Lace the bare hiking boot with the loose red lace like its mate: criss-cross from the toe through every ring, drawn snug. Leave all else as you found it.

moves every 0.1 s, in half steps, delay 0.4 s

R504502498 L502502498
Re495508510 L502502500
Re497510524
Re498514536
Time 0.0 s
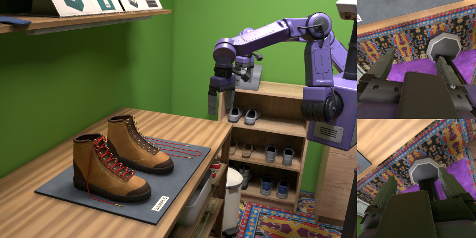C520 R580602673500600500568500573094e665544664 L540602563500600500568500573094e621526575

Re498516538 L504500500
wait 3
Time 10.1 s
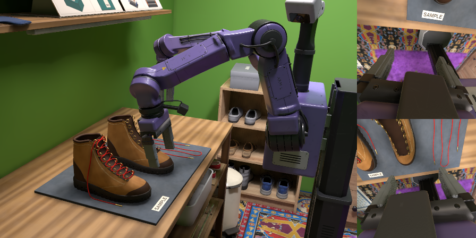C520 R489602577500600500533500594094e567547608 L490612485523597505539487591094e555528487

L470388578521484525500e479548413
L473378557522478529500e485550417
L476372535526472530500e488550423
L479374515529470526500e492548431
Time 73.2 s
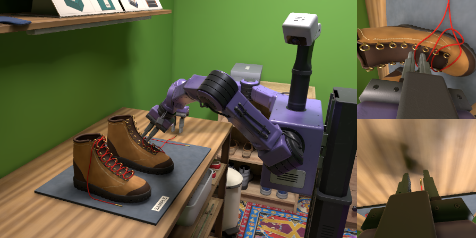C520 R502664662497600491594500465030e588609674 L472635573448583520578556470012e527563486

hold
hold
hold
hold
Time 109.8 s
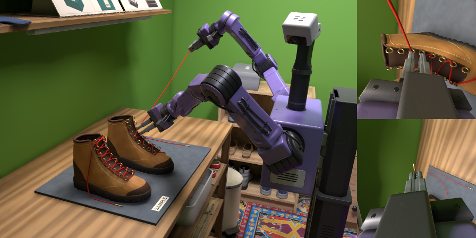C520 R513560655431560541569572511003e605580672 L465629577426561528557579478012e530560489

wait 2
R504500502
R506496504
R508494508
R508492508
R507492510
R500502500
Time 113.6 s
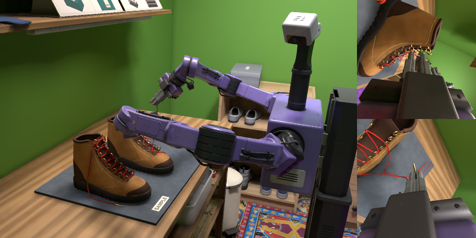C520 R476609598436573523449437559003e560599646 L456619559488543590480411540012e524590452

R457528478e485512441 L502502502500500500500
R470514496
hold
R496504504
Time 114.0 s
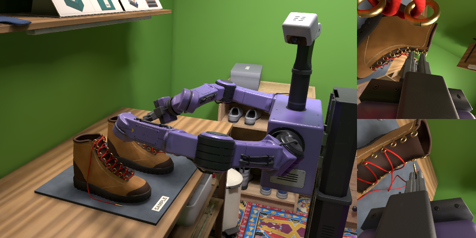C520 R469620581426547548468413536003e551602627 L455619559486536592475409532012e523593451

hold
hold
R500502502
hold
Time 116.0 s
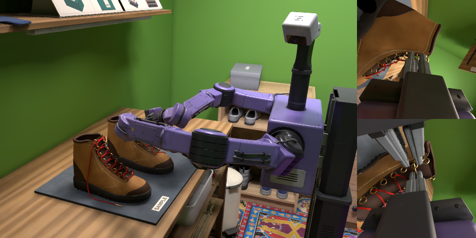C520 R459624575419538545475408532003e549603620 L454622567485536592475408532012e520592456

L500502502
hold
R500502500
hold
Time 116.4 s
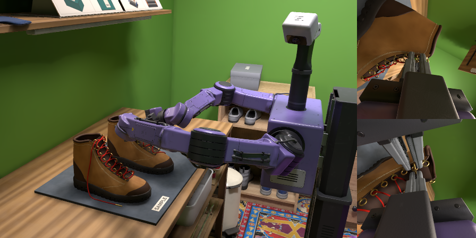C520 R458623574416536540476408532003e550602623 L454623568484536592475408532012e520592457

L500502502500500500488
hold
hold
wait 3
R500502500500500500510
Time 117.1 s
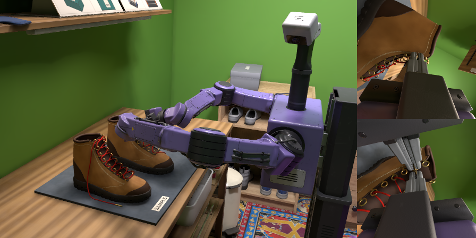C520 R458624574416537540475409532003e550602623 L454622568484536592475408532003e519592457

R500502500500500500509
hold
hold
hold
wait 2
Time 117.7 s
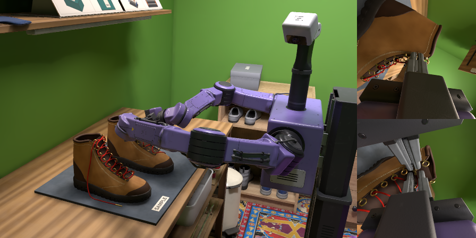C520 R458624574416537540475409532012e550602623 L454623568484536592475408532003e519592457

L498502498
L496500494
L493500488
L489498481
L485498473
R502500500 L484496469
R512494499504498498500e502500506 L492500464495496490500
R522486499508494498500 L506506464489490479500
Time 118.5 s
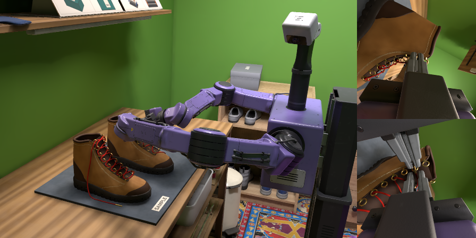C520 R458624574416537540475409532012e550602623 L453622567484536592475408532003e520592457

R524482509514488497500 L524514467482482463500
R519478523520484495500 L536520472479476453500
R508482533524482493500 L541522474475474445500
R502486532522482495500 L543524474473472442500
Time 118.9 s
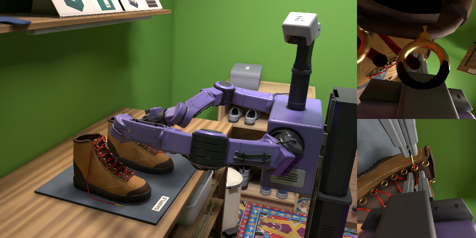C520 R459623574416537540475408531012e550602623 L451622562484537591472409532003e520593455

R499494522514488497500 L544524472471472440500
L546524472471470440500
L546524472471470440500e524440531
L548524473471470440500e520448531
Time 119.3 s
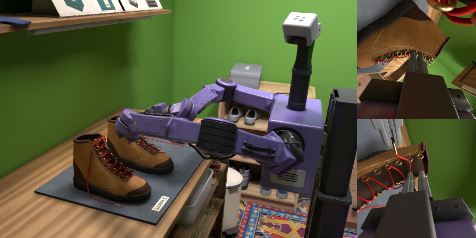C520 R462620578413535536470406518012e552600629 L456625557485552584445425537003e525584454

L548522473471472440500
L550522473471472442500
L554530467471470446500
L560542461471466452500
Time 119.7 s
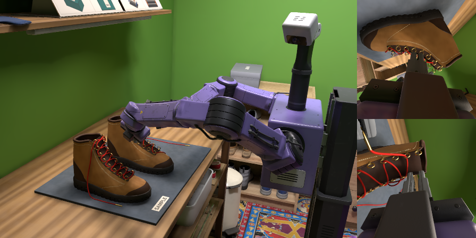C520 R461619580412534534469406512012e553599633 L464628552492569572418454535003e529573458

L567564448470460468500
L572582438469458484500
L574596430466456496500
L574598426466458500500
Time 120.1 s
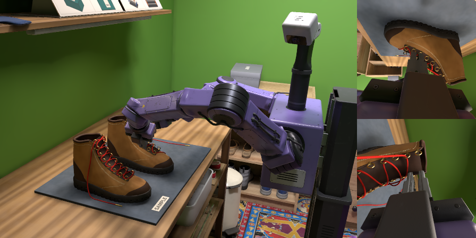C520 R461619580412534534469406513012e553598632 L472632547506580560404489524003e532566464

L569594418466464500500e556452535
L557584413468472500500e544462534
L541564416472482498500e531474528
L524544429478492497500e519482521
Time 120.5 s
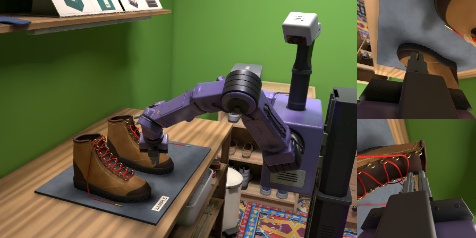C520 R461619579412534534469406512012e553598632 L484645537501589546400501500003e540558466

L511526455486498497500e511490511
Le506496504
L500506494
hold
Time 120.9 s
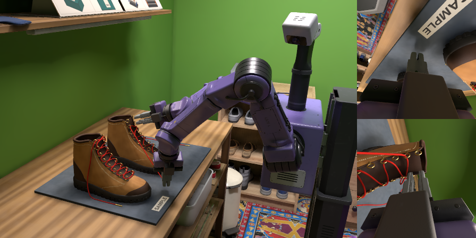C520 R461619580412534534469406513012e553599632 L493658523495595530401500484003e547551471

hold
L492502508490492497527
L483504515482482495500
L473504525470472492500
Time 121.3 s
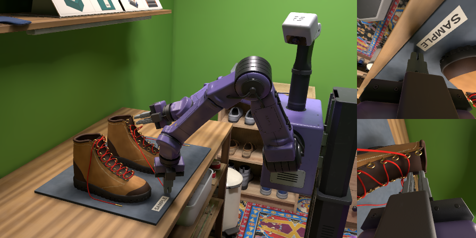C520 R461619580412534534469406513012e553599632 L494660519496597526401500484003e548551473

L470506530466468490500
L472504529468470492500
L479504523474476493500
L487504513484484497500
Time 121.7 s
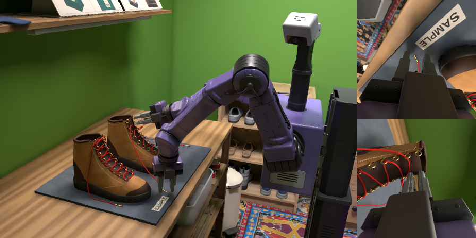C520 R461619579412534534469406512012e553599632 L493661520497598520402501478030e547550477

hold
hold
R500500500
L500502500
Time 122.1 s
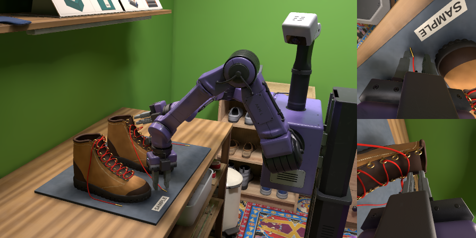C520 R461619580412534534469406513012e553599632 L488661525500600502407500462030e544549497

hold
hold
L503508510500492500497
L507514518500486500500
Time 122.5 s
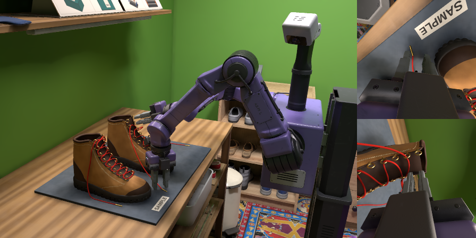C520 R461619580412534534469406512012e553599632 L488661525500600500408500460030e544550501

L509520519500486500500
L505520512
L504516504
L500510502
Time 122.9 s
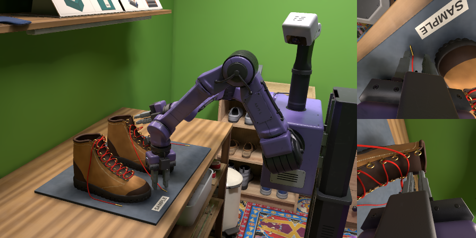C520 R461619580412534534469406513012e553598632 L488661526500600500409500459027e544550501

hold
hold
hold
hold
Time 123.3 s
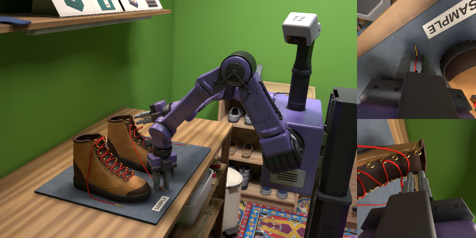C520 R461619580412534534469406513012e553598632 L489664528500600500411500454027e543551504

L500502500500500500473
hold
hold
hold
hold
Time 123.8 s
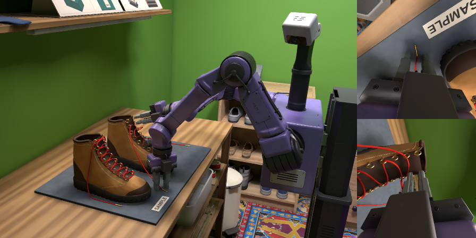C520 R461619580412534534469406513012e553598632 L489664528500600500411500454025e543551504

hold
R524494495498500500500 L500476498e515488485
R545486490490502501500e507494514 L500448500500504500500e535478488
R554486493462512504500e509502525 L500422500498524504500e553470487
R548492503431522508500e508516529 L500414502494552508500
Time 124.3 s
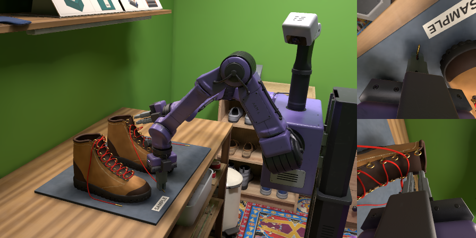C520 R461619580412534534469406513012e553598632 L489664528500600500411500454003e543551504

R535500512407530511500e510526535 L496424504491580512500
R525506515397532512500e514530541 L492436506489598513500e531482446
R521506515393534514500e516534543 L492446506489606515500e524486435
R521506515391534514500e520536545 L492446506487610515500e520490429
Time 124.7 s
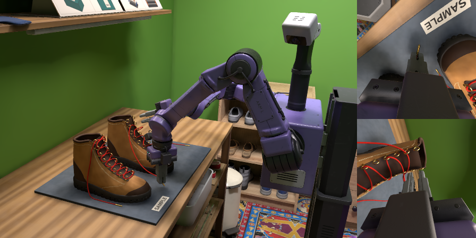C520 R468617578413536533470408524012e554598635 L488656528499600500408499460003e547549503

R521504513391534514500e521540547 L494446506487610517500e518494427
R521502515391534514500e525542547 L494446508487612517500e509502414
R519502515391534512500e528546546 L493448510489612515500e492516391
R519502513391534512500e530550544 L493448510489612515500e479534379
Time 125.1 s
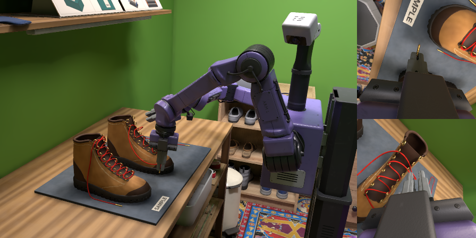C520 R472617581415547524485436576012e556603641 L487644529489599497402490515003e553545496

R519500513391534512500e534552542 L493448510489610515500e473546378
R517500513391534512500e536556540 L493448512487610517500e462562384
R511498517391532510500e536556536 L487452517481608519500e443576401
R501498516392524502500e538558532 L479454523475606525500e428584422
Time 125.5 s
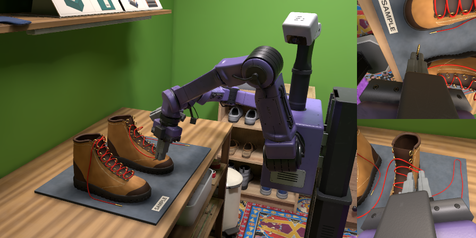C520 R476617583415551509506494600012e560611649 L487635530479598500432485572003e555545482

R477498519392510488500e537550526 L466458528468602530500e427578452
R455496520393492478500e529544520 L460460532466600534500e443556481
R441492521397480472500e523522517 L458460536464600536500e460534500
R441488521403476473500e517502515 L460460540462600536500e473520509
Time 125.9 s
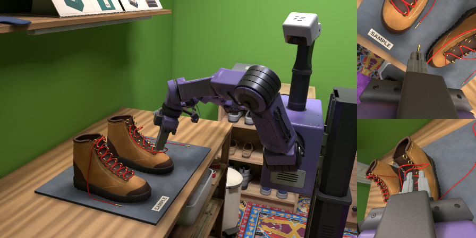C520 R479616586412547494523554581012e566620656 L485626533472596508490489599003e548555462

R449484519417480477500e509488513 L460460540462600536500e475516509
R459486516435484482500 L462462540462600536500e476520505
R475492509461490490500 L462460540462600536500e476522503
L464462542462600538500
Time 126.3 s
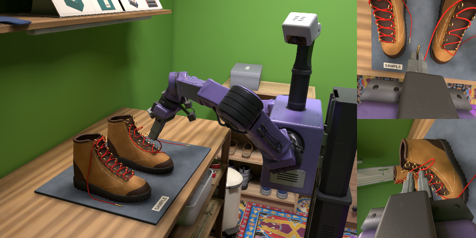C520 R472616588419545463531587538012e571629660 L479619538459591510547512587003e538565456

L461466548462596542500
L463476556463582548500
L464506574468540564500
R500502500 L467538590479498581500
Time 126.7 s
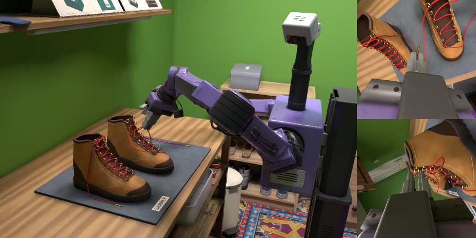C520 R465613591427536442539592508012e572628661 L472612545449584517581540543003e533569458

L471556597493474586500e482448643
L471554595500472576500e479464661
L470542572503480552500e479490631
L467530550
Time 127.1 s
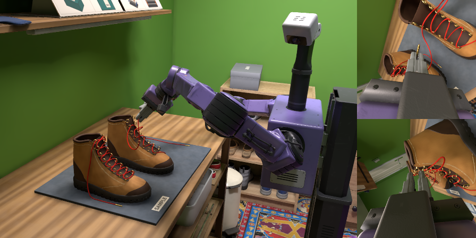C520 R465613591427536441539592508012e572629661 L465609554434571523573568500003e530571460

L477516525
L487508509
hold
hold
